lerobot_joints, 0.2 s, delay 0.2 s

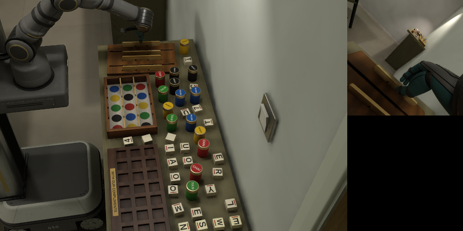R joints 16 35 27 99 35 46 -102, 481 168 58, 0 7 -100, 11 99 7, 12, tips 13 27 105, 17 51 105, 4 52 106. Torso joints 489. Base. Camera 338 -1231 1139, 14 66 -74, 98 -18 3
{"j1.pos": 15.6, "j2.pos": 34.8, "j3.pos": 27.5, "j4.pos": 98.9, "j5.pos": 35.3, "j6.pos": 45.9, "j7.pos": -101.8, "grip.pos": 15, "thumb_x.pos": 12.7, "thumb_y.pos": 26.9, "thumb_z.pos": 104.9, "index_x.pos": 17.4, "index_y.pos": 51.1, "index_z.pos": 105.0, "middle_x.pos": 3.8, "middle_y.pos": 52.0, "middle_z.pos": 105.6, "t1.pos": 489.1, "forward.pos": 0.0, "left.pos": 0.0, "turn_left.pos": 0.0}

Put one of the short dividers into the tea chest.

{"j1.pos": 14.9, "j2.pos": 36.4, "j3.pos": 27.6, "j4.pos": 97.7, "j5.pos": 34.9, "j6.pos": 45.6, "j7.pos": -102.3, "grip.pos": 16, "thumb_x.pos": 12.7, "thumb_y.pos": 26.9, "thumb_z.pos": 104.9, "index_x.pos": 17.4, "index_y.pos": 51.7, "index_z.pos": 105.5, "middle_x.pos": 3.8, "middle_y.pos": 52.1, "middle_z.pos": 105.6, "t1.pos": 489.0, "forward.pos": 0.2, "left.pos": 0.2, "turn_left.pos": 0.0}
